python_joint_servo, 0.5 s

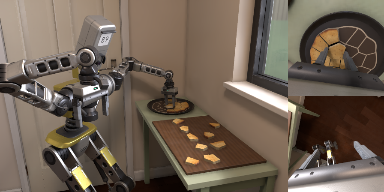R joints -12 125 35 98 -52 102 -146, 358 -345 317, 0 0 -100, -13 -99 0, 110. L joints 65 112 -80 95 -79 71 -119, 245 602 44, 8 -2 -100, -98 19 -8, 49. Torso joints 275. Base. Camera 900 -971 650, -46 83 -31, 88 48 -2
right.servo_j([-0.205, 2.185, 0.616, 1.714, -0.905, 1.786, -2.541])
right.gripper.move(0.110)
left.servo_j([1.131, 1.956, -1.402, 1.665, -1.385, 1.245, -2.075])
left.gripper.move(0.049)
torso.move(0.275)
base.move(0.000, 0.000, 0.000)

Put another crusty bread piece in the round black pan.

left.servo_j([1.119, 1.940, -1.440, 1.656, -1.386, 1.196, -2.086])
left.gripper.move(0.047)
